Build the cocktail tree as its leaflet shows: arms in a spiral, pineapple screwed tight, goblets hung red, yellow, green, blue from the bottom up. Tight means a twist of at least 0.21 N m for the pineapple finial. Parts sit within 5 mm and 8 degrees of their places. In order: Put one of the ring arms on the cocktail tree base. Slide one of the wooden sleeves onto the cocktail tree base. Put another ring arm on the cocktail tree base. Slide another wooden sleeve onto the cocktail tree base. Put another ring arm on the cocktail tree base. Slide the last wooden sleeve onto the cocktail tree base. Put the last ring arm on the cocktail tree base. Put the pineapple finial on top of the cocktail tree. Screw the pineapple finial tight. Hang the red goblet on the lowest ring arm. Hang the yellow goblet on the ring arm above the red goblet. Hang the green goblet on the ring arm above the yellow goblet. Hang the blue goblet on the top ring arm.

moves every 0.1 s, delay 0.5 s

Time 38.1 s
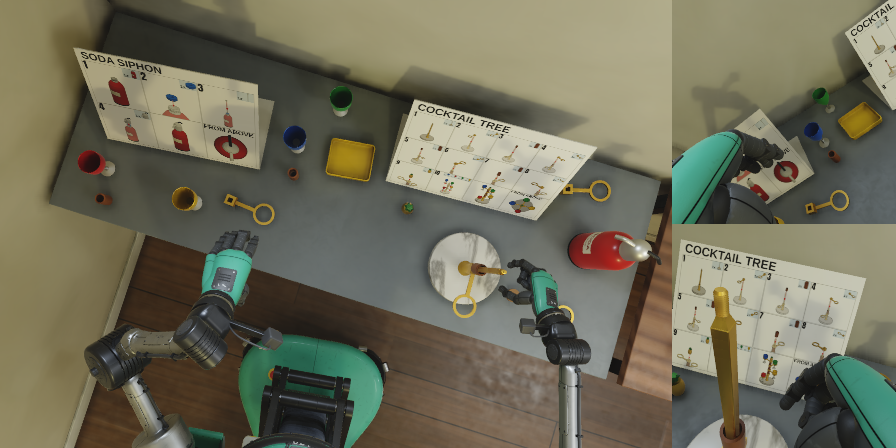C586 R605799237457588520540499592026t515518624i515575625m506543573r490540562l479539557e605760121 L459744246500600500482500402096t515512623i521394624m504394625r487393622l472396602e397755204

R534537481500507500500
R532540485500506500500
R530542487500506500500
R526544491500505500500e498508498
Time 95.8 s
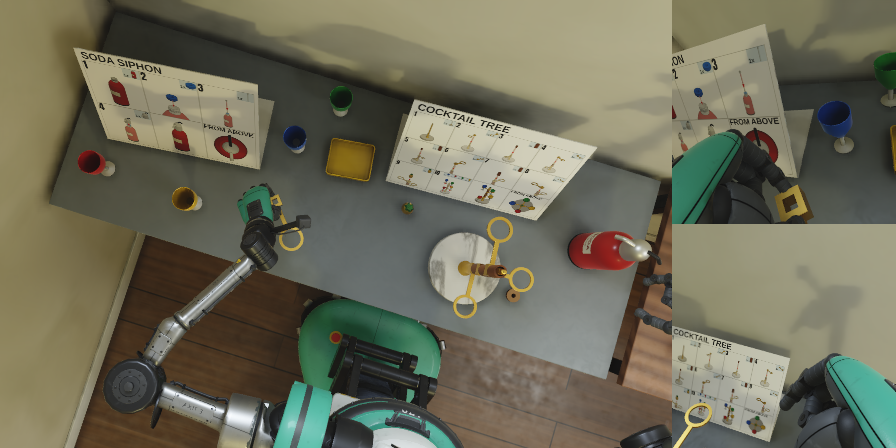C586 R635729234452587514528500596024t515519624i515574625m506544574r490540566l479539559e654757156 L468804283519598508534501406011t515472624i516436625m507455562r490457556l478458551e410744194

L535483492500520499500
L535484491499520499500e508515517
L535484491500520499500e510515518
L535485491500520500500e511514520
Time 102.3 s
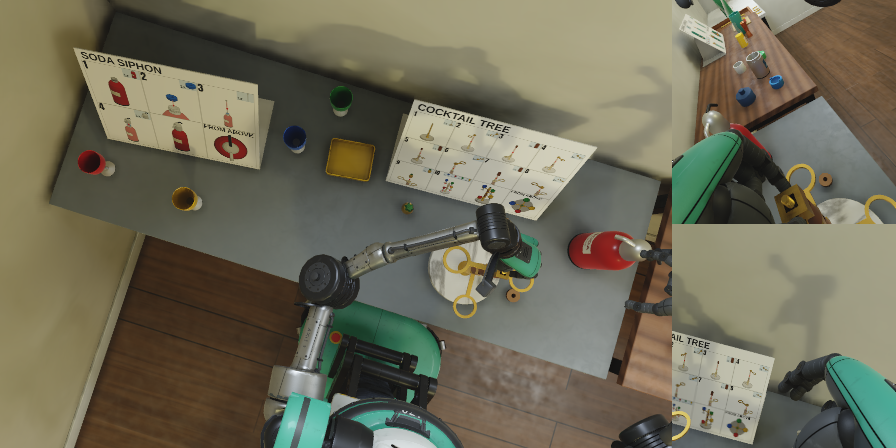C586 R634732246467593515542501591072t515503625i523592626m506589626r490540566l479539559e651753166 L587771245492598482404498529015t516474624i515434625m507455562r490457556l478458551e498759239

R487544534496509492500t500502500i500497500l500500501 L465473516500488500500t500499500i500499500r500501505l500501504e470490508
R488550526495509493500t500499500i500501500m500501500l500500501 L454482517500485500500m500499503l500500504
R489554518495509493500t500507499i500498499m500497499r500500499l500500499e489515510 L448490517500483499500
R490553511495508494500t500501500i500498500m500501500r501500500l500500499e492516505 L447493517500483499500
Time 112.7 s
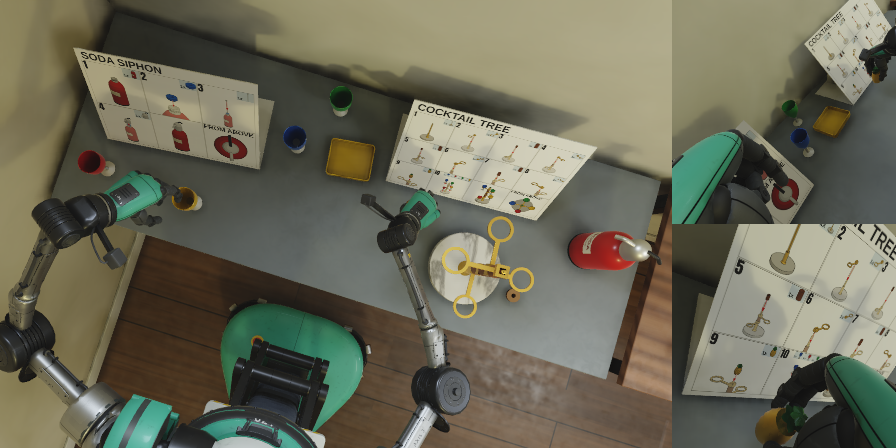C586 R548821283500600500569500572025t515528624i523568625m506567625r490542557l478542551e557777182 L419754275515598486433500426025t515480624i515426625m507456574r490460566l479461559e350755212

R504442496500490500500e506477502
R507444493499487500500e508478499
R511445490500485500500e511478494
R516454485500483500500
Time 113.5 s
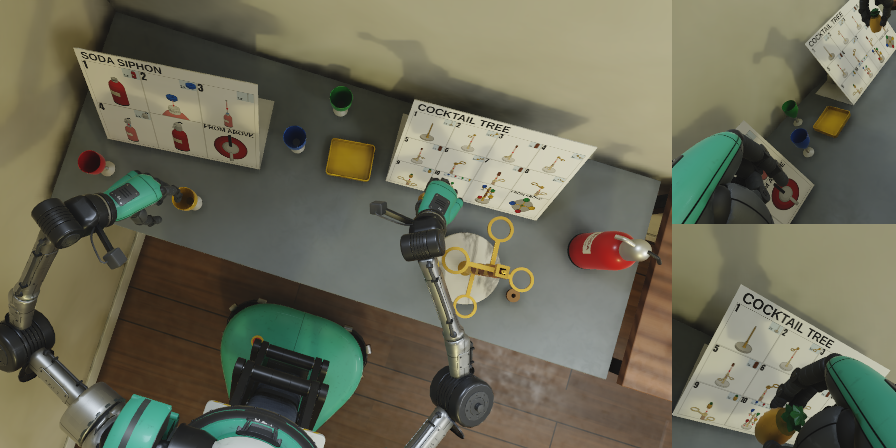C586 R550775280501600500547500588024t515528624i524568626m507567625r490542556l478542551e564759183 L419754275515598486433500426025t515480624i515426625m507456574r490460566l479461559e350755212

R525490478500481501500
R526492478499481500500
R525493479499480500500
R524493480500480500500
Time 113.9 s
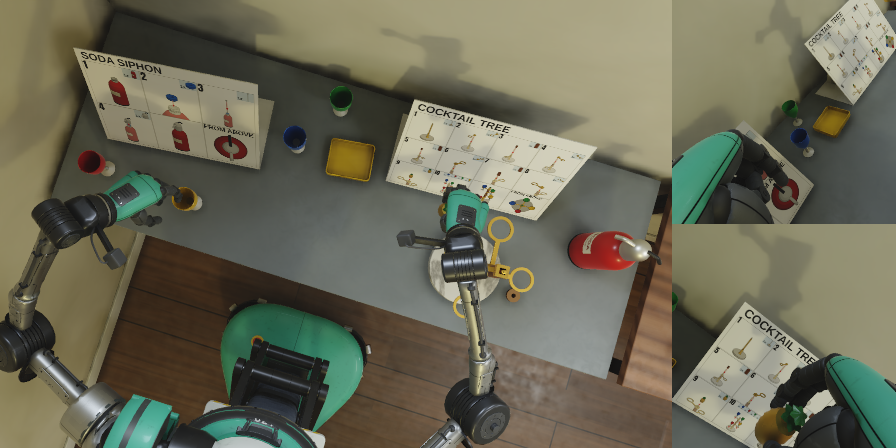C586 R559762272501600500520500598024t515528624i524568626m507567625r490542556l478542551e570755176 L419754275515598486433500426025t515480624i515426625m507456574r490460566l479461559e350755212

R523494480500481500500
R522494480500481500500
R522494481499480500500
R521495482499480500500
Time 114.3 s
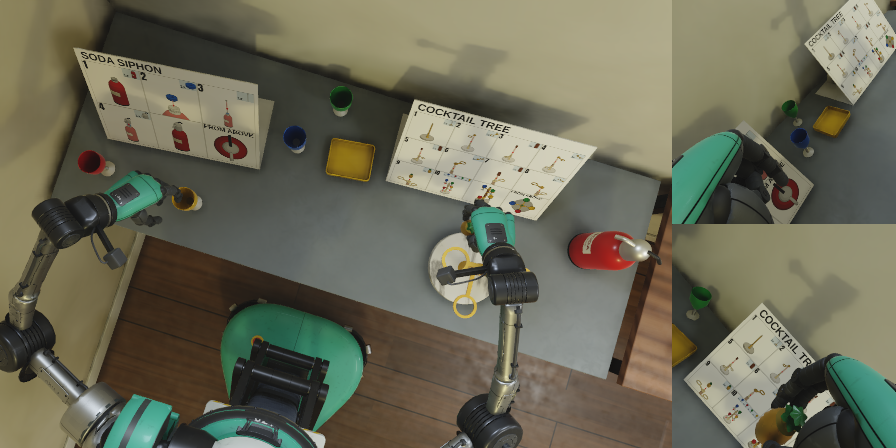C586 R570758264500600500492500600024t515528624i523568626m506566625r490542556l478542551e575755169 L419754275515598486433500426025t515480624i515426625m507456574r490460566l479461559e350755212

R519495482500480500500
R518497481500481500500
R516499481500482500500
R511504483499485499500
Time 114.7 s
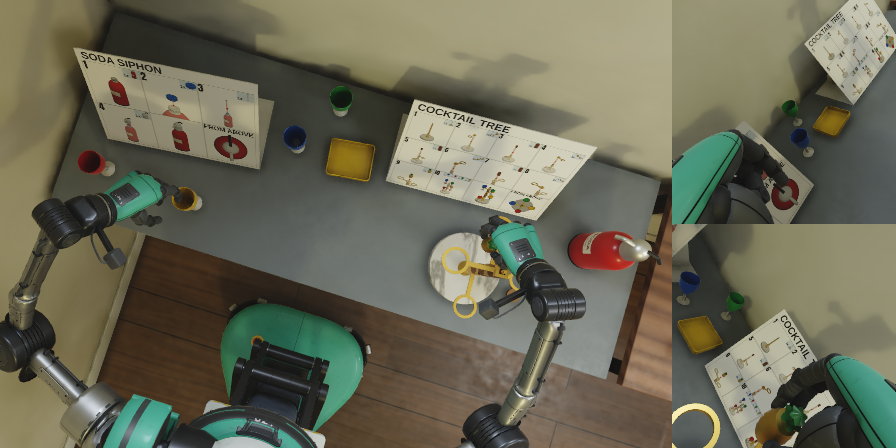C586 R579756256500600500465500594024t515528624i523568625m506566625r490542556l478542551e577754166 L419754275515598486433500426025t515480624i515426625m507456574r490460566l479461559e350755212

R505507486499489499500
R502506492499494500500
R500502497
hold
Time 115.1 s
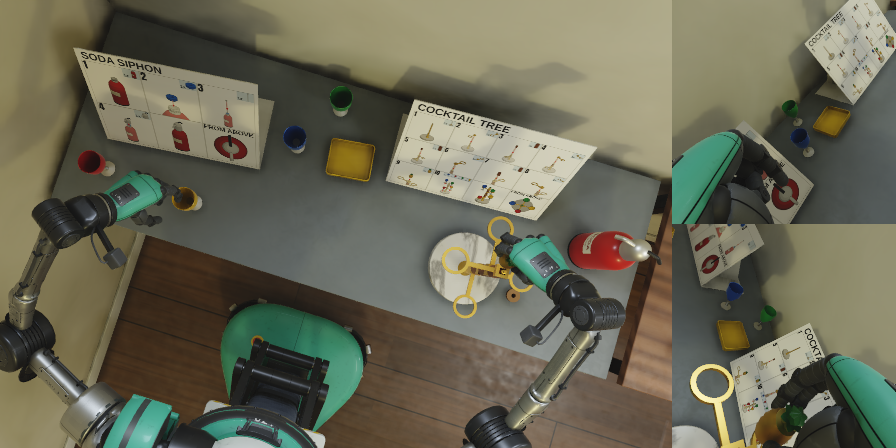C586 R587755248500600501441499580024t515528624i523568625m506566625r490542556l478542551e577751166 L419754275515598486433500426025t515480624i515426625m507456574r490460566l479461559e350755212

hold
R499502499500500502500
R498505499501500503500
R498507499501500503500
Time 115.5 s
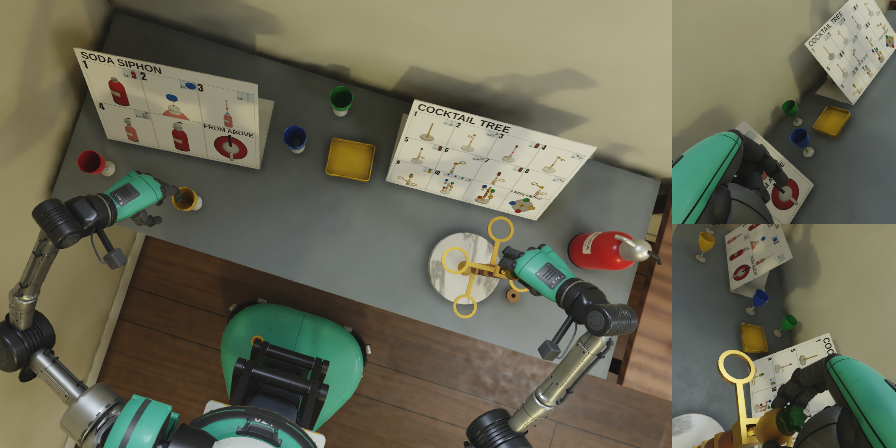C586 R588757244500600500432500574024t515528624i523568625m506566625r490542556l478542551e577752165 L419754275515598486433500426025t515480624i515426625m507456574r490460566l479461559e350755212

R499507499t501510497
R499505499
R499504500
hold
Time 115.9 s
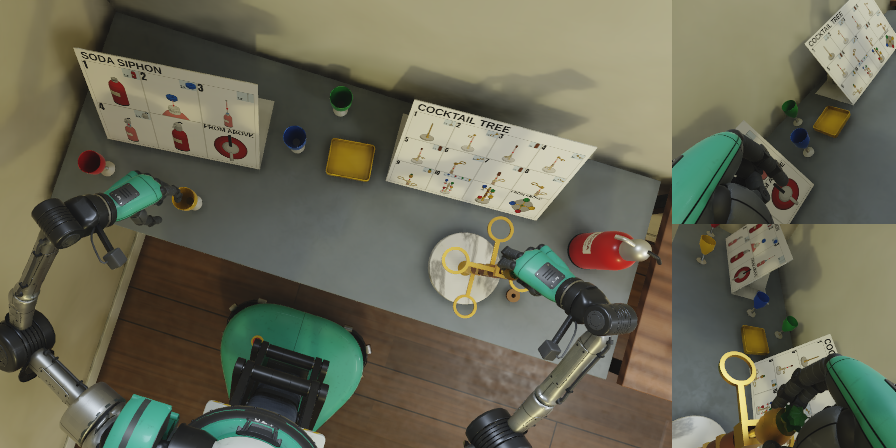C586 R588758244498600500432498574024t515528624i523568625m506566625r490542556l478542551e578753164 L419754275515598486433500426025t515480624i515426625m507456574r490460566l479461559e350755212

hold
hold
hold
R500501499
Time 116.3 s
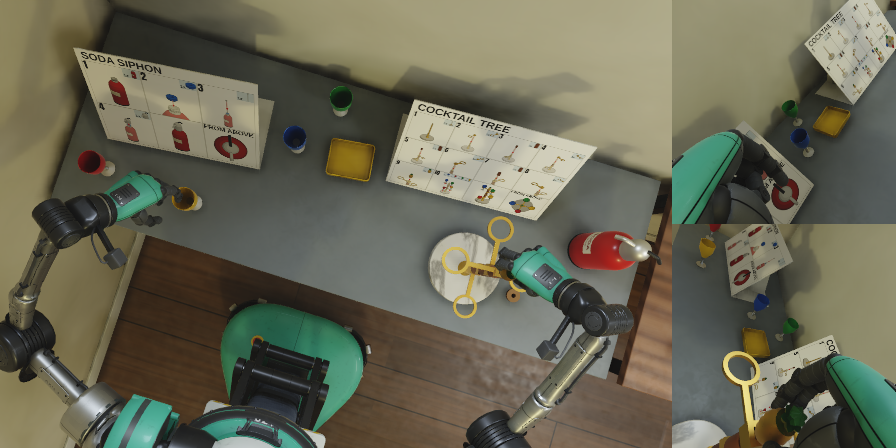C586 R587761244496600501432497574024t515527624i523567625m506566625r490542556l478542551e578755163 L419754275515598486433500426025t515480624i515426625m507456574r490460566l479461559e350755212

R500502499
R500503500
R500503500t500511498
R500503500
R500502500
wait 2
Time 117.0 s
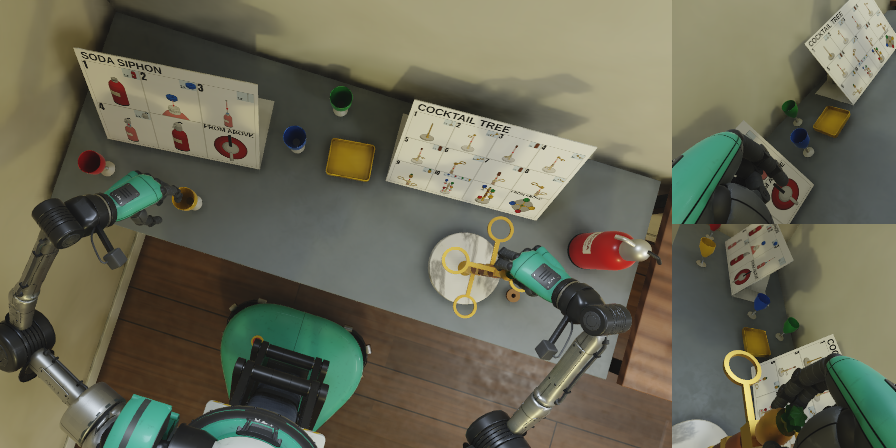C586 R587762244496600501432497574024t515527624i523567625m506566625r490542556l478542551e578755162 L419754275515598486433500426025t515480624i515426625m507456574r490460566l479461559e350755212

hold
Re503493495
Re505488490
Re505487489
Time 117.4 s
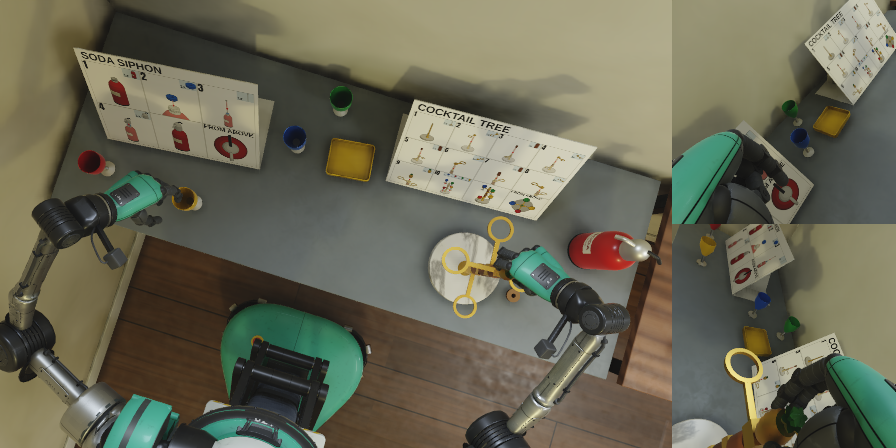C586 R587763244496600501432497574024t515527624i523567625m506566625r490542556l478542551e578756162 L419754275515598486433500426025t515480624i515426625m507456574r490460566l479461559e350755212

Re504487490
Re504485490
Re503485490
Re503484492
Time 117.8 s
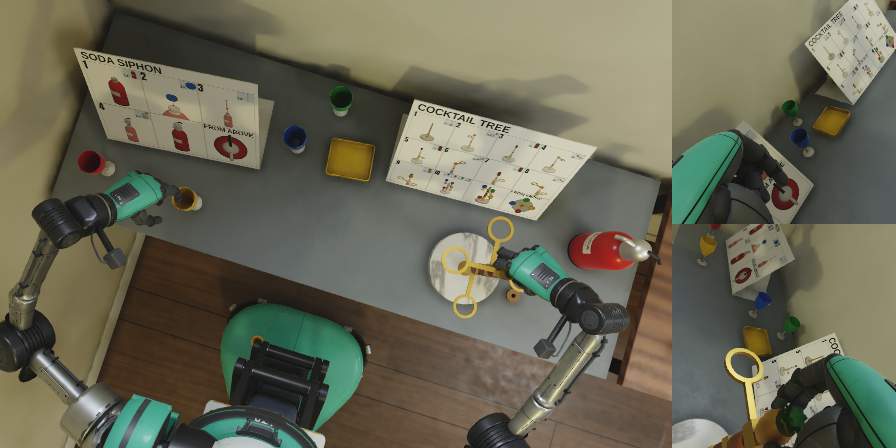C586 R587763244497600501432497574024t515527624i523567625m506566625r490542556l478542551e579753160 L419754275515598486433500426025t515480624i515426625m507456574r490460566l479461559e350755212

Re502484492
R500500500e502485493
Re501487494
Re500487495 Le500499500
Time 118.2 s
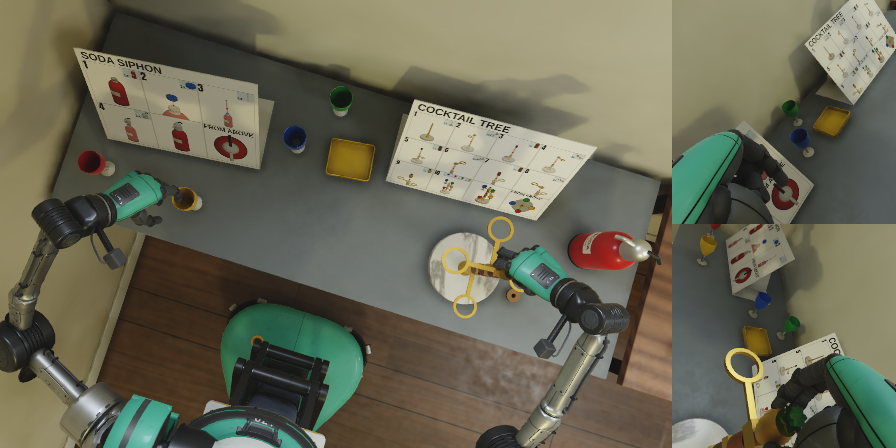C586 R587763244497600501432497574024t515527624i523567625m506566625r490542556l478542551e581747157 L419754275515598486433500426025t515480624i515426625m507456574r490460566l479461559e350755212

Re499485496
Re499485496
R499500500e499486496
Re498485495
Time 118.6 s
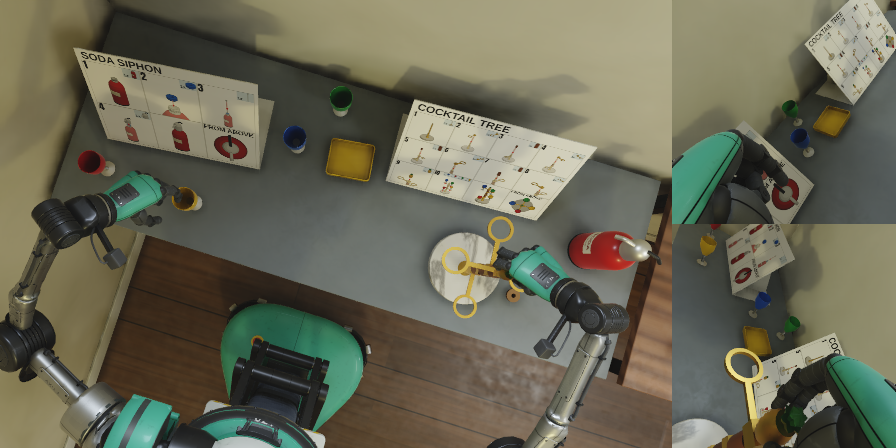C586 R587763244497600501433497574024t515527624i523567625m506566625r490542556l478542551e581741154 L419754275515598486433500426025t515480624i515426625m507456574r490460566l479461559e350755213

hold
R500500500500500501500
hold
hold
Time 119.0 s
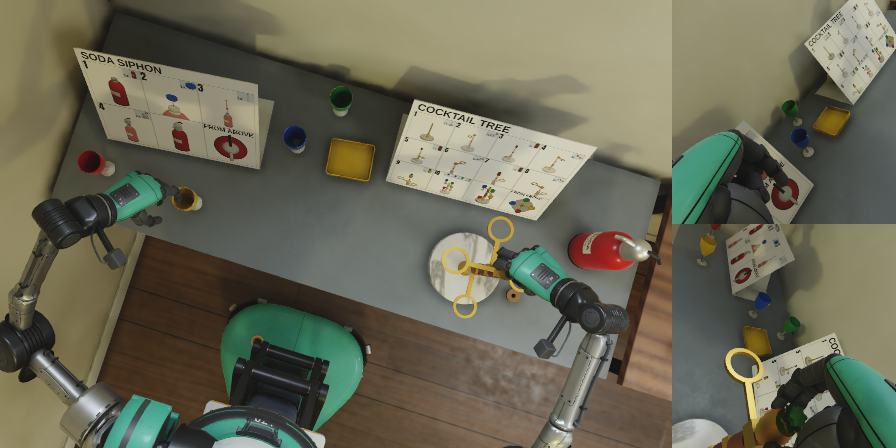C586 R587763244497600501433497574024t514527624i523567625m506566625r490542556l478542551e581735152 L419754275515598486433500426025t515480624i515426625m507456574r490460566l479461559e350754212

R499500499499519499500
R499500499499539498500t502515496i499491498m500494498r500501500
R499499498499548498500t503517496e506499462
R499499499500546498500i499490497m500493497
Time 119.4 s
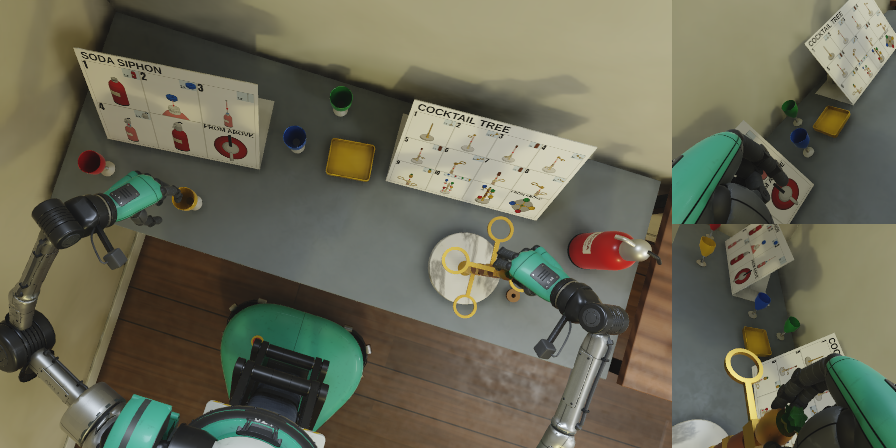C586 R587763244496600501433497574024t514527624i523567625m506566625r490542556l478542551e581733151 L419754275515598486433500426025t515480624i515426625m507456574r490460566l479461559e350755212

R499499500500530498500m500492497
hold
R499499500500502500500
hold
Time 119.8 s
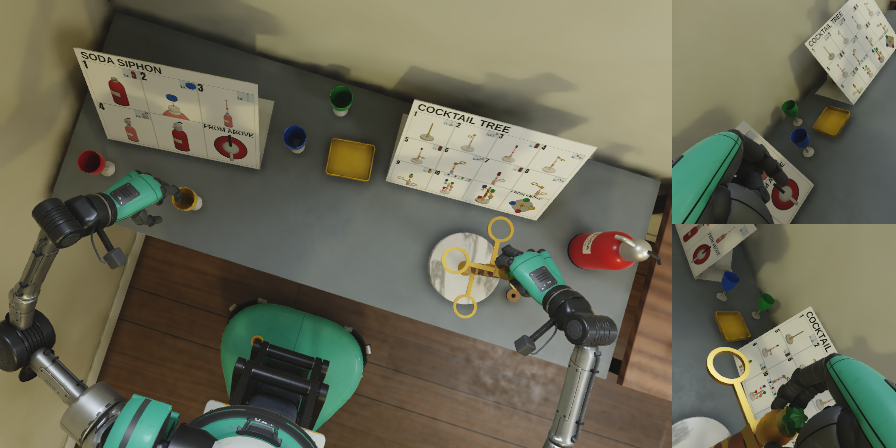C586 R587763244498600500470500595024t513528624i523567625m506566625r490543556l478542551e583733141 L419754275515598486433500426025t515480624i515426625m507456574r490460566l479461559e350755212

Rt505517495
R500499500500503500500
R500499500499518500500
R499499499499534500500
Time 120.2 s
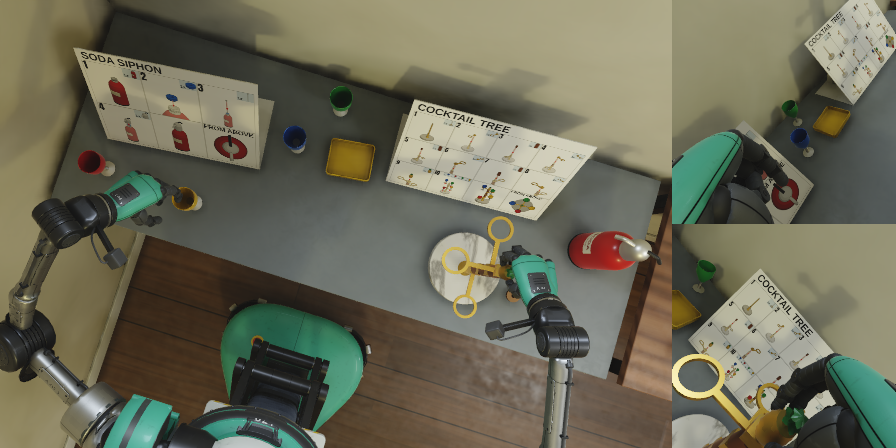C586 R587763244500600500496500600024t513527625i524566625m506566625r490543556l478542551e583733137 L419754275515598486433500426025t515480624i515426625m507456574r490460566l479461559e350755212

R499499499500543500500
R499499500500545500500e497489506
R499499500500545500500
R499499500500542499500
R499499500500527499500
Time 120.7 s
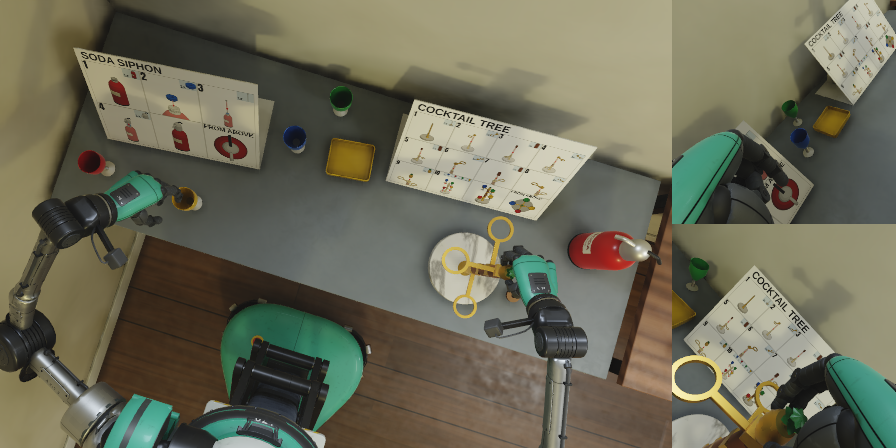C586 R587763244500600499512501599024t514527624i524566625m506565624r490543556l478542551e583732137 L419754275515598486433500426025t515480624i515426625m507456574r490460566l479461559e350755212

R499499501500511499500
hold
R500499500
R500499500500504500500e498495502
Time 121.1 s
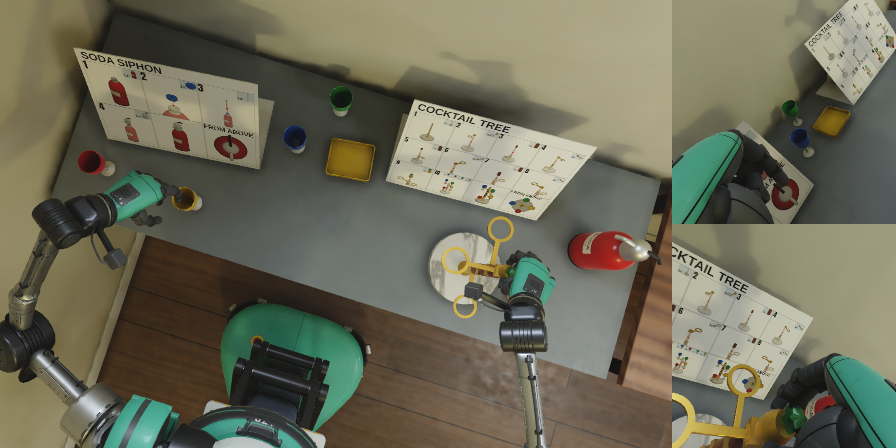C586 R587763243499600500568501573024t515527624i524567625m506565624r490543556l478542551e581728142 L419754275515598486433500426025t515480624i515426625m507456574r490460566l479461559e350754212

R500499500499522501500e493488514
R499500500499541501500
R499500500500551500500e482482539
R499500500500550500500
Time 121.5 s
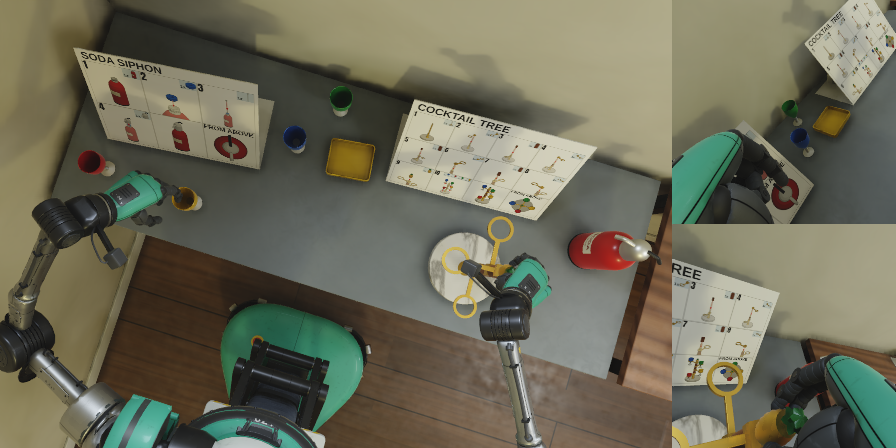C586 R587763243500600500579500561024t514527624i524566625m506565624r490543556l478542551e581727144 L419754275515598486433500426025t515480624i515426625m507456574r490460566l479461559e350754212

R500499500499533500500
hold
hold
R500500499500500500500
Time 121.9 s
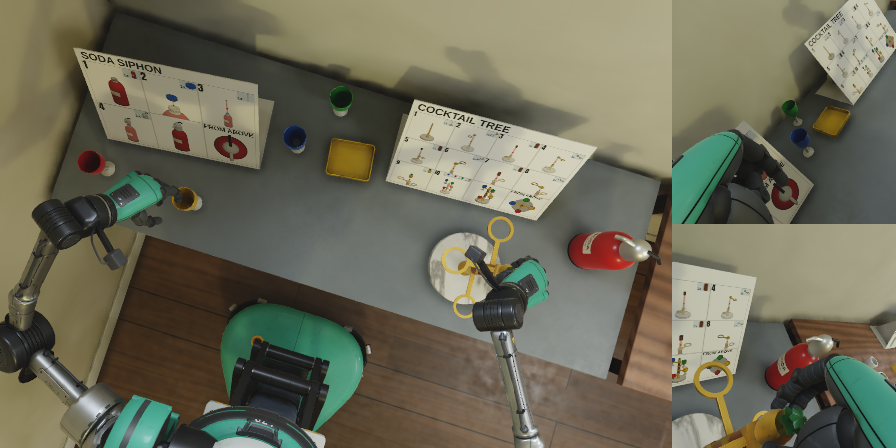C586 R587763243499600500596501527024t515527624i524566625m506565624r490543556l478542551e576721153 L419754275515598486433500426025t515480624i515426625m507456574r490460566l479461559e350754212

R500500500
hold
Rt503514496i499493498m500495498
R500500500500499500500t501505499i500498499m500498499
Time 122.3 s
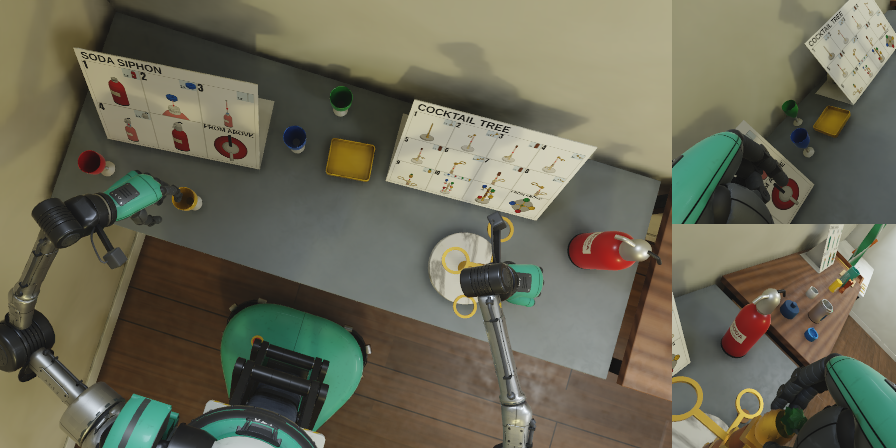C586 R587763243499600500599501489024t515527624i524566625m506565624r490543556l478542551e573719161 L419754275515598486433500426025t515480624i515426625m507456574r490460566l479461559e350754212

R500500500500494500500t500499500i500501500m500501500
R501500500500474500500t500499500i500501500m500501500
R501500501500453500500t500498500i500502500m500502500e518510461
R501500500501441500500t500498500i500502500m500502500
R501499499501439500500t500494500i500506500m500506500r500499501l500499501
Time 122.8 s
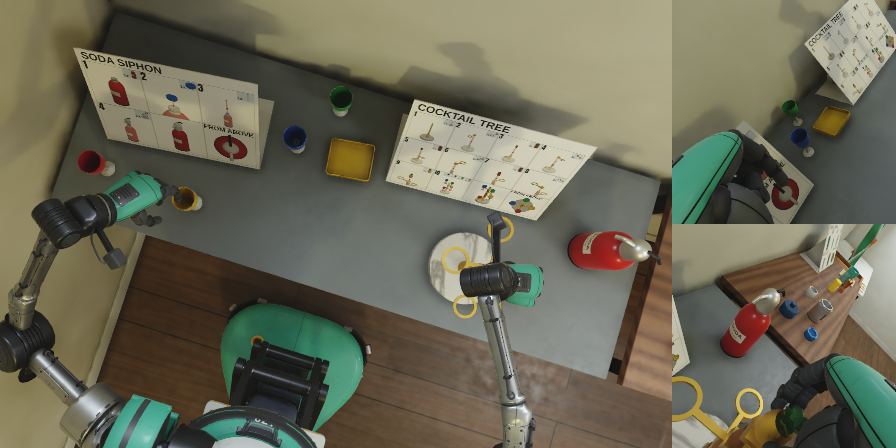C586 R587763243499600500599501489024t515527624i524567625m506565624r490543556l478542551e573719161 L419754275515598486433500426025t515480624i515426625m507456574r490460566l479461559e350754212

R501499499501440499500m500507500r500500503l500500503
R500500500501441499500r500498506l500498505e508518473
R500500500501442500500m500503501r500499503l500499503
R500499500501444500500r500497504l501498505
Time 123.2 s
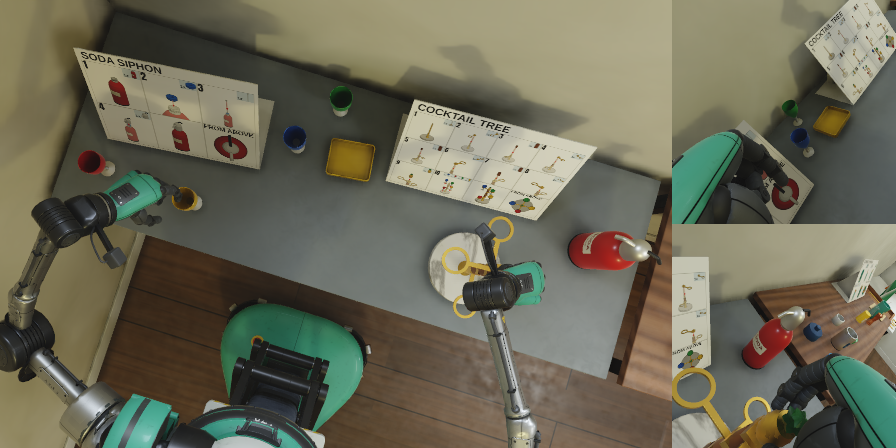C586 R587763244499600499594501533029t516524625i524569625m506567625r490543556l478542551e579723148 L419754275515598486433500426025t515480624i515426625m507456574r490460566l479461559e350754212

R501499500501444500500r500499505
R501500500501444501500l501499503
R500500501500443501500t500503500m500499500l500500502
R499500501500441501500t500508499i500498500m500497499r500501500l501500500e488493549
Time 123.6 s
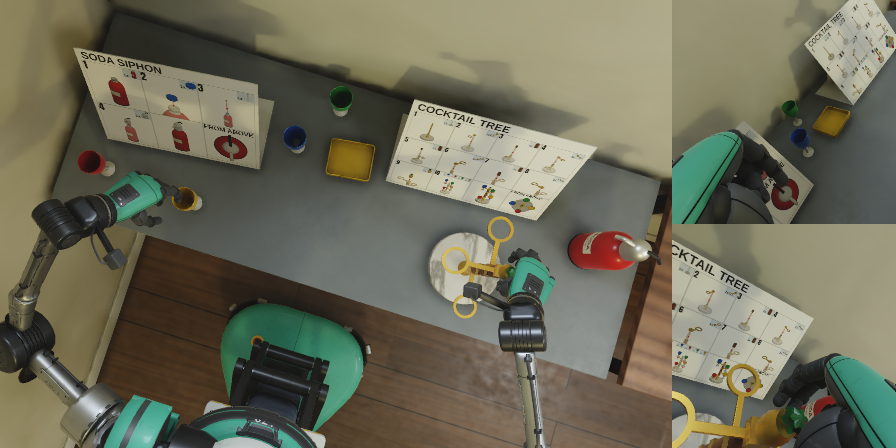C586 R587763243500600499537501593040t515519625i524574625m506574625r490542560l478541555e583731137 L419754275515598486433500426025t515480624i515426625m507456574r490460566l479461559e350755212

R498500501500452501500t499503500i500499501m500497500r500500501l500500501
R498499501501474501500t500504499i500499500m500497499r500499500
Rt500498500i500499500m500499500r500500501
hold
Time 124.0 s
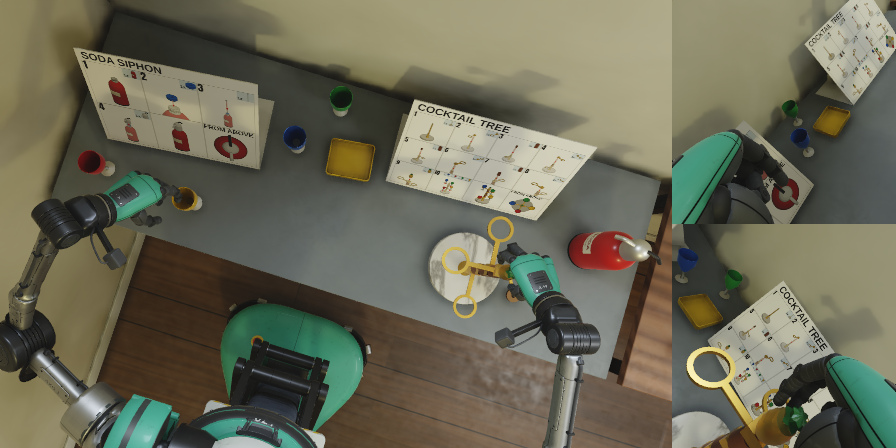C586 R587763243501600500460500591041t516519625i524574625m506575626r490540565l479539559e582733145 L419754275515598486433500426025t515480624i515426625m507456574r490460566l479461559e350755212

hold
hold
R499499501499502500500t500502500i500498500m500498500
R498499501t500504500i500496500m500496500
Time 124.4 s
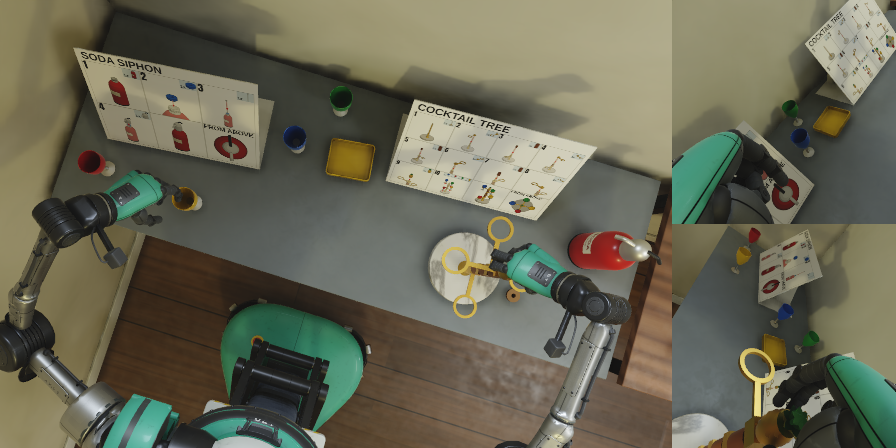C586 R587763244500600501418499557033t515524624i524573625m506571625r490540566l479539560e578731157 L419754275515598486433500426025t515480624i515426625m507456574r490460566l479461559e350754212

R498500500500502500500i500496500m500496500
R499500499500505500500t500499500i500496500m500496500
R501500499500525500500t500502500i500501500m500501500
R502500500499546500500t501507498i500498499m500499499r500500498l500500499
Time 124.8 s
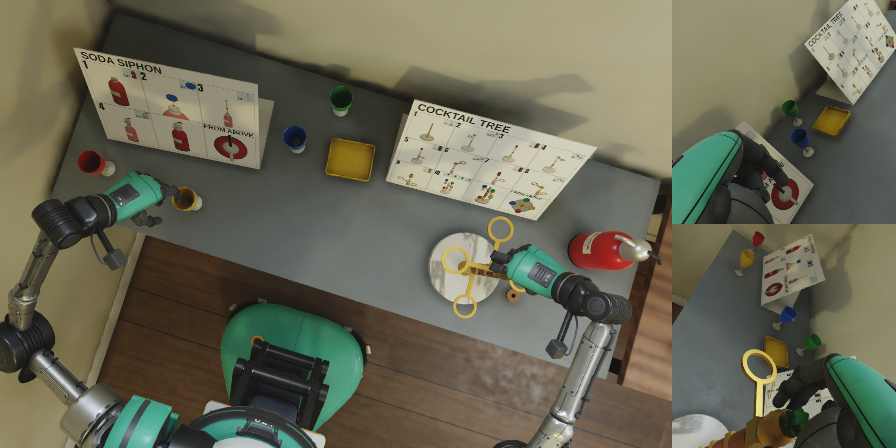C586 R587763244500600501418499558035t515522624i524572625m506571625r490540566l478539560e578731157 L419754275515598486433500426025t515480624i515426625m507456574r490460566l479461559e350754212

R502499499500556500500t501514497i499496499m500496498r500500497l501500497
R500498499501557500500t501517496i499492499m500492498e506501463
R499499500501557500500i499492498r500500497
R499499500501556500500i499490498r500500497l501500497
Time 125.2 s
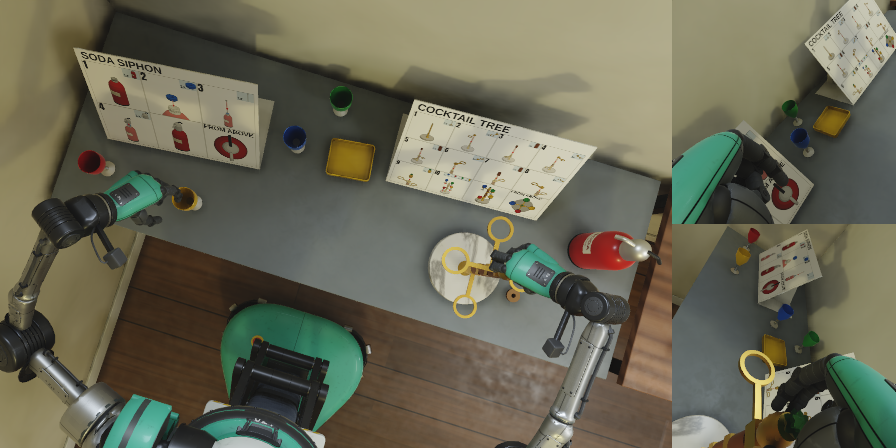C586 R586763244500600500423500564029t515523624i524567625m506567625r490540566l478539560e580732153 L419754275515598486433500426025t515480624i515426625m507456574r490460566l479461559e350754212

R499499500500557500500t503514496m500492497e497488500
R500499500500558500500t504515496r500500497
R500499500500559500500r500500497l500500498
R500499500500561500500e486475536
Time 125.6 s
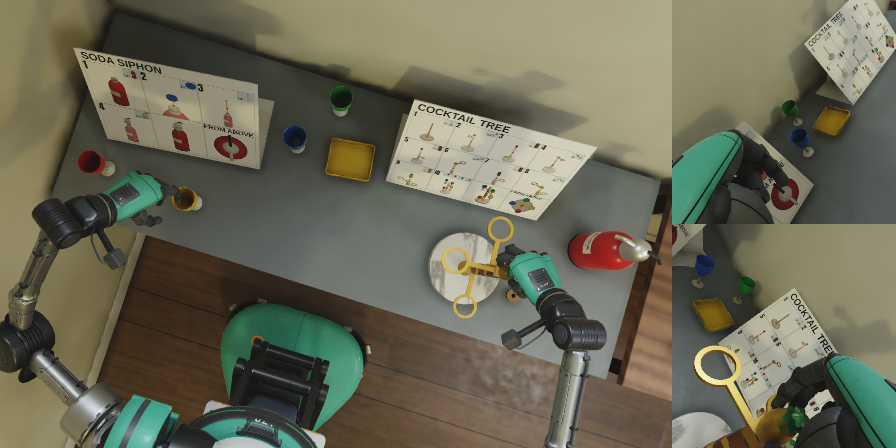C586 R587763243500600499490501599024t514528624i524568625m506567625r490540564l479539557e583732138 L419754275515598486433500426025t515480624i515426625m507456574r490460566l479461559e350754212

R500499501499562500500r500501497l500501498
R500499501499562500500
R500499501499549499500e478485543
R500499500499526499500m499494498r499501499l500501499
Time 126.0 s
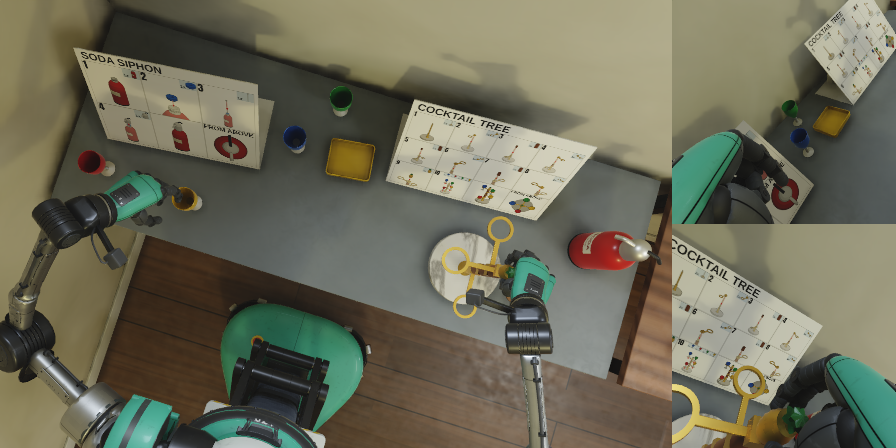C586 R587763243499600500565501576024t514527624i524567625m506566624r490540560l479539555e581727141 L419754275515598486433500426025t515480624i515426625m507456574r490460566l479461559e350755212

R501499500499508500500
R501499500
Rt505516496m500494498r500501499l500501499
Rt502508498i499496499m500497499
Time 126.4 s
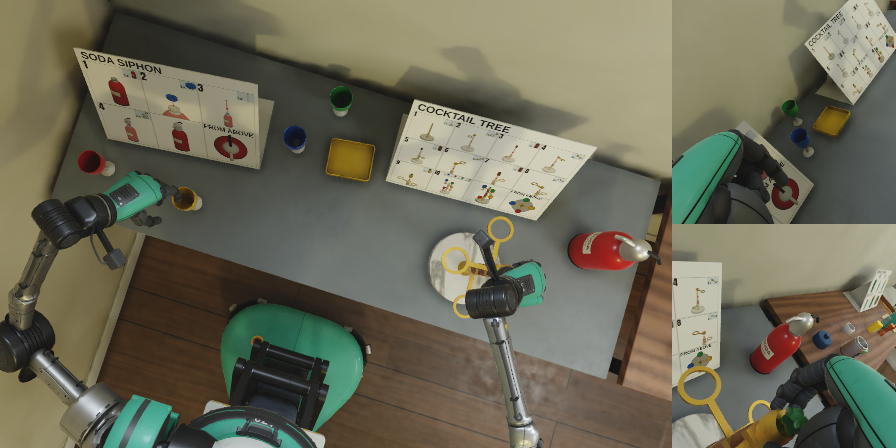C586 R587763243499600502600501501024t514527624i524566625m506565624r491541557l479540552e573719159 L419754275515598486433500426025t515480624i515426625m507456574r490460566l479461559e350755212

R501499500499498500500t499500500i500499500m501500500r500499500l500499500
R501499500499485500500t499499500i500501500m500501500r500499501l500499501
R501499500500462500500t500499500i500502500m500502500
R501500499500445500500t500499500i500503500m500503500e522516455
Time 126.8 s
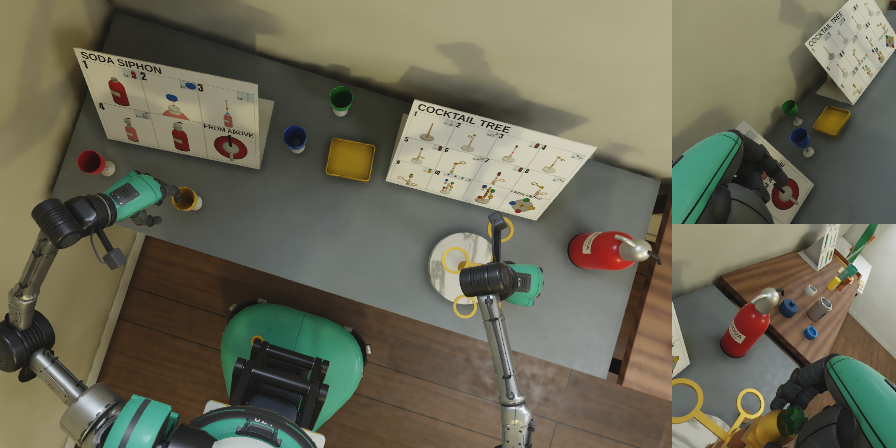C586 R587763243499600501599501487024t514527624i524566625m505565624r490542557l479541552e572718161 L419754275515598486433500426025t515480624i515426625m507456574r490460566l479461559e350755212

R501500498500439500500t500498500i500504500m500503500
R500499498500439499500t500495500i500506500m500506500r500500502l501499502
R500500499501440499500l501499504
R500500500501441500500m500504500r500499506l500499503e507518478
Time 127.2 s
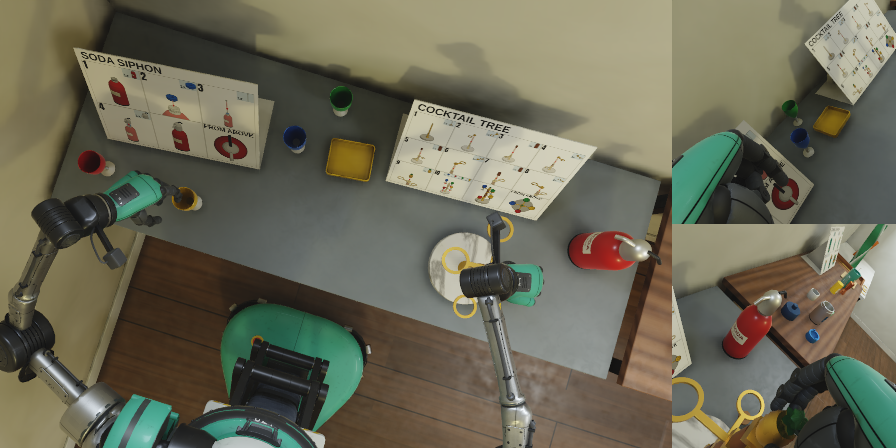C586 R587763244499600500600501502027t514525624i524567625m506566625r490541557l478541552e575720155 L419754275515598486433500426025t515480624i515426625m507456574r490460566l479461559e350755212

R501501501500442500500t501499500l500500502
R501499501501443500500r500500503l500500502
R500500500501444500500r500500502
R500500500500444500500t500504500i500497500m501498500r500500503l501499504
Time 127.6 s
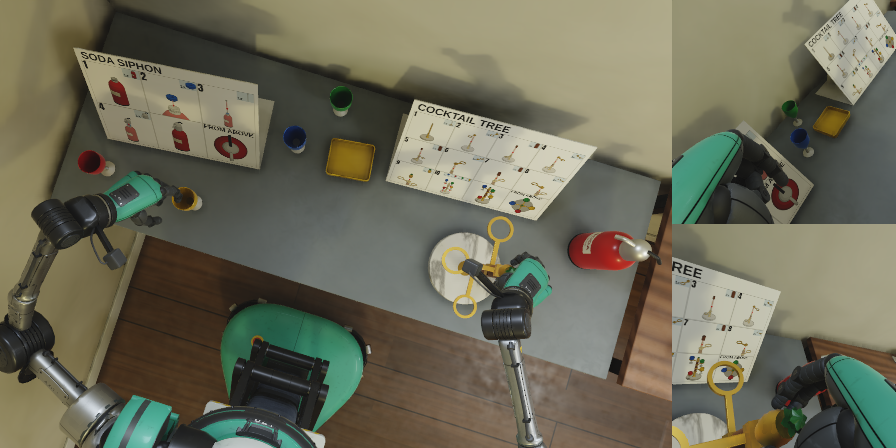C586 R587763243500600499565501576035t514521624i524572625m506571625r490541558l478540553e582729139 L419754274515598486433500426025t515480624i515426625m507456574r490460566l479461559e350754212

R499500500500441500500t500503500i500498500m501500500e492495543
R498500501500443501500t501508499i499496500m500497500r500501500l501500501
R497499501501462501500t501500500i500499500m500500501r500500501l500500501
Rt500506499i500496500m500497500r500500499l500500499
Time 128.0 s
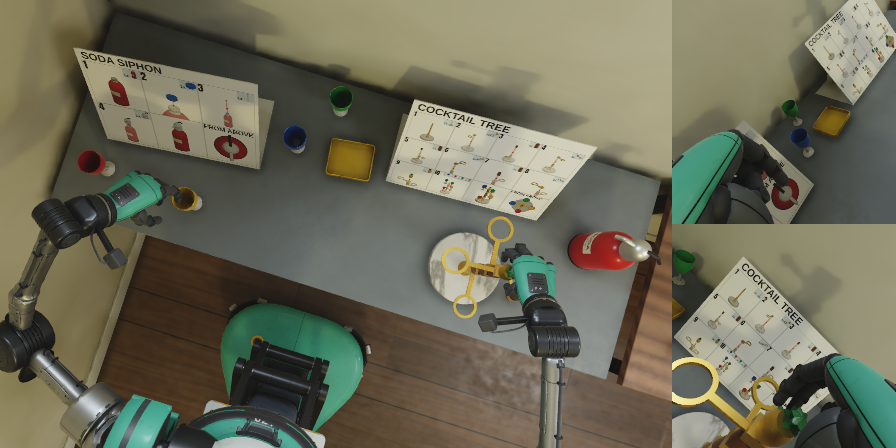C586 R587763244501600499489501599040t515519624i524574625m506574625r490540563l478540556e583733139 L419754275515598486433500426025t515480624i515426625m507456574r490460566l479461559e350754212

Rt500511498i500494499m500494499r500500497l500500498
Rt501515496i499492498m500492497r500500497l501500497
Rt500497500i500502500m500500501r500500501l500500501
Rt500495501m500502501r500500502l500500502
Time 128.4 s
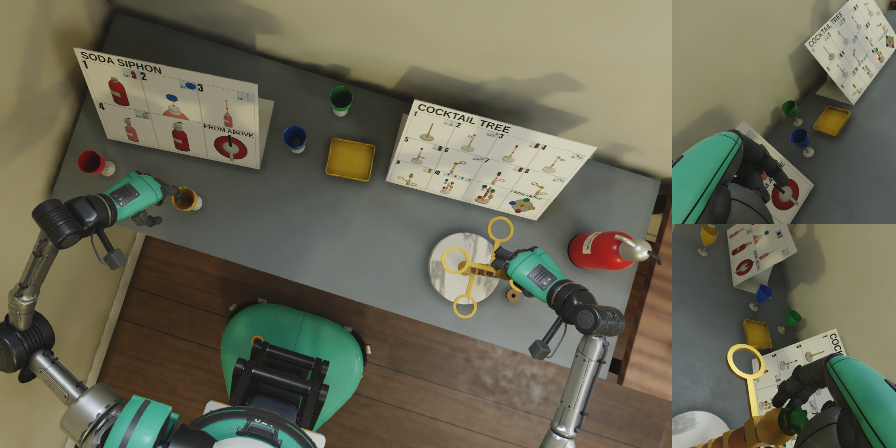C586 R587763244501600501422500562032t515524624i524571625m506572625r490541565l479539559e579731156 L419754275515598486433500426025t515480624i515426625m507456574r490460566l479461559e350754212

R498499501t501503500i500499500m500499500
R498499501500502500500t501512498i499494499m500495498r500500498l500501498
R499500501500515500500t502518495i499491498m500492497r500500497l501500497
R500500500499538500500l501501497e510500463
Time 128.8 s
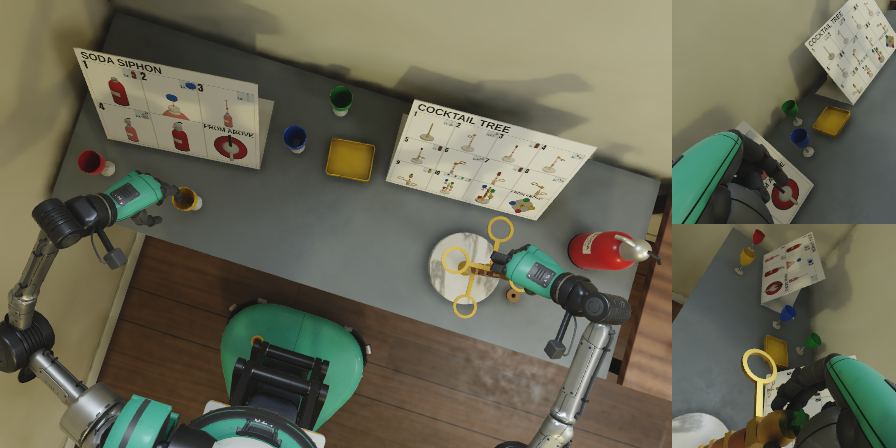C586 R587763243501600501418500558025t515528623i524567625m506568624r490540563l479539557e579731156 L419754275515598486433500426025t515480624i515426625m507456574r490460566l479461559e350754212

R500499500500553500500t502517496i499493499r500500497l501501498
R500499500501557501500m499495499r500500497l501501498
R500499501501556501500i499492498l500500498
R500500501501555501500r500500497l500500498e501496484
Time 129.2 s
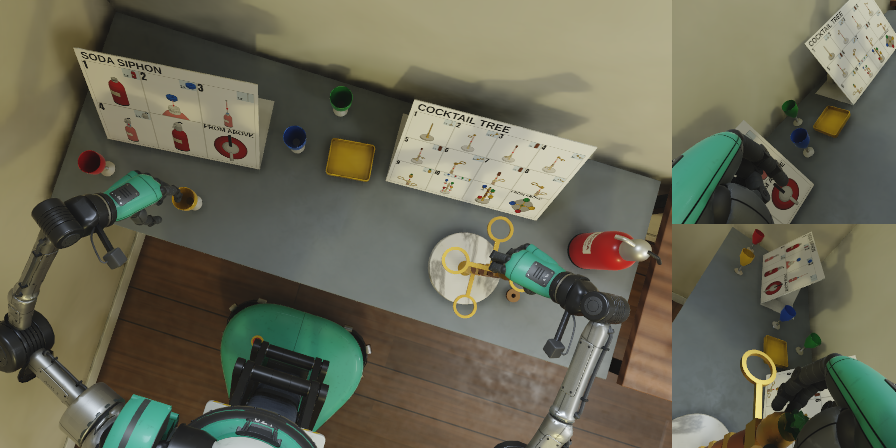C586 R587763244501600501420500560026t515525624i523566625m506567624r490540564l479539558e579732154 L419754275515598486433500426025t515480624i515426625m507456574r490460566l479461559e350754212

R500500501500555500500m500494498l500500498
R500500500500556500500
R500500500500558500500r500501498l500501498e492479520
R500500500500560500500
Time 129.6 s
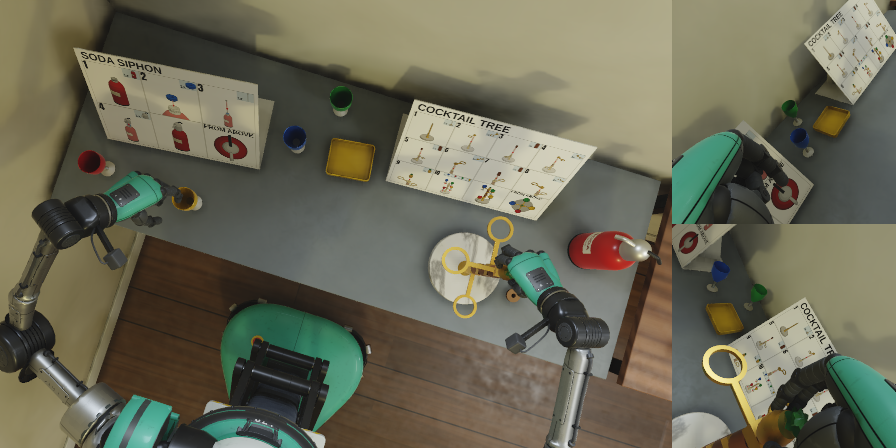C586 R587763244500600499479501598024t515527624i524566625m506566624r490540561l479540555e583733139 L419754275515598486433500426025t515480624i515426625m507456574r490460566l479461559e350754212

R500500500499561500500
R500500500499562500500r499501499l500501499e478475549
R500500500499560500500t502513497i499494499m500495499
R499499500499540499500t501505499i500498500m500498500r500501500
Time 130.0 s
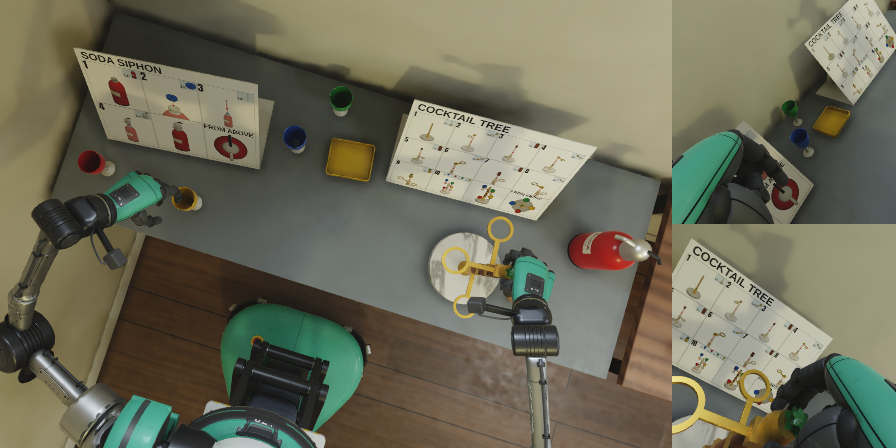C586 R587763244499600500555500584024t514527624i524566625m506566624r490540558l479540553e581727140 L419754275515598486433500426025t515480624i515426625m507456574r490460566l479461559e350754212

R499500500499513500500t500499500i500501500m500501500r501499501l500499501
R500500499499480500500i500501500m500501500
R501500499499454500500t501498500i500502500m500501500e518510463
R500499499499441500500t500498500i500502500m500502500
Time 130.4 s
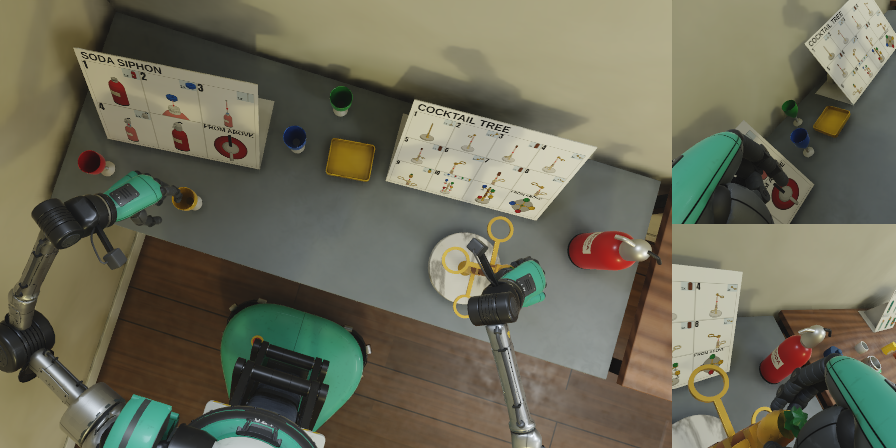C586 R587763244499600501599501513024t514527624i524566625m506566624r490542557l478542551e574718157 L419754275515598486433500426025t515480624i515426625m507456574r490460566l479461559e350754212

R500499499499439500500t500494500i500505500m500505500
R500500499500440499500t500494500i500505500m500506500r499499502l501499504e515524463
R501501500500440499500r499501505l500499503
R501500500500442500500i500502500m500502500r499500505
